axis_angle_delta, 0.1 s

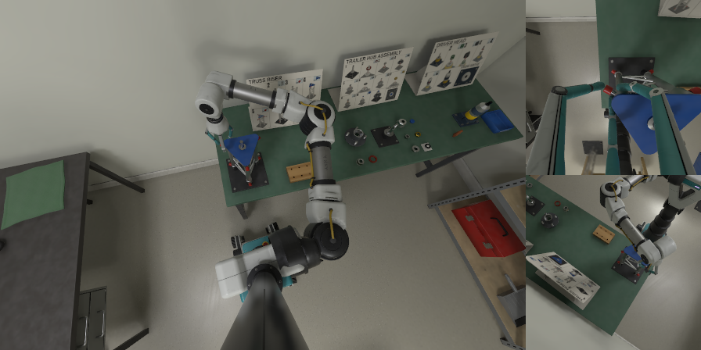R 543 5 1067, 2 2 -100, -57 -82 -3, 25, tips 0 -26 200, 14 5 200, -14 6 201. Base. Camera 58 -22 1866, 34 -11 -93, -31 -95 0

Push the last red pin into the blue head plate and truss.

position: -0.7 -1.0 0.0; rotation: 0.94 -0.33 -0.05 1.3; gripper: 6.0; thumb: 0.0 -0.9 -0.1; index: 1.9 1.5 -0.2; middle: -1.9 1.4 -0.3
base: 0.0 0.0 0.0
